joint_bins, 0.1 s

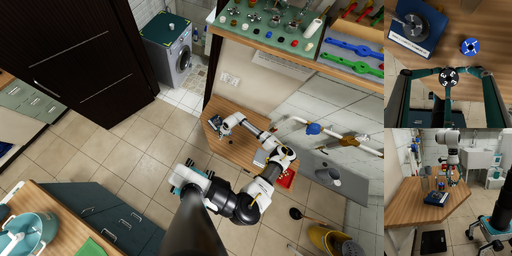R joints 72 27 -99 88 -107 73 2, 472 -28 846, 0 0 -100, -45 -89 0, 38, tips 0 -24 197, 22 15 199, -23 13 199. Torso joints 477. Base. Camera 27 20 1976, 32 18 -93, 48 -88 0

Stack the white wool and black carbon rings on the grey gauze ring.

133 124 132 124 133 134 126 34 128 128 128 128 128 128 128 128 128 128 128 128 128
